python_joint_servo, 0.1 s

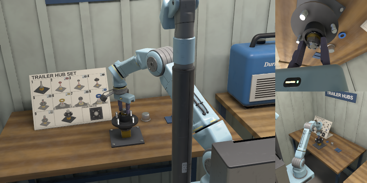R joints -28 43 0 75 -21 74 59, 599 282 155, 0 -1 -100, 79 61 -1, 39. Torso joints 501. Base. Camera -688 385 791, 91 -13 -39, -16 -99 -4
arm.servo_j([-0.483, 0.748, 0.001, 1.305, -0.367, 1.288, 1.038])
arm.gripper.move(0.039)
torso.move(0.501)
base.move(0.000, 0.000, 0.000)

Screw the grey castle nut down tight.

arm.servo_j([-0.436, 0.740, 0.106, 1.325, -0.444, 1.275, 0.666])
